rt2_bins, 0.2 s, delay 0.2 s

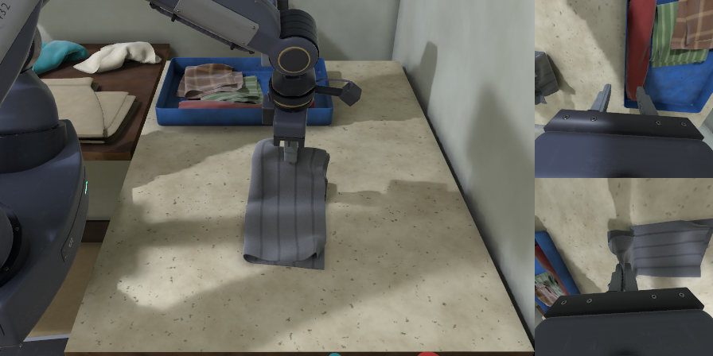R 525 47 104, 5 25 -97, -21 -94 -25, 4. L 517 316 161, 4 -9 -100, 18 98 -8, 46. Base. Camera 399 -711 611, 9 80 -59, 99 -11 0

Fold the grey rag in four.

0 126 117 127 136 126 128 244 128 128 128 128 128 128 149 128 128 128
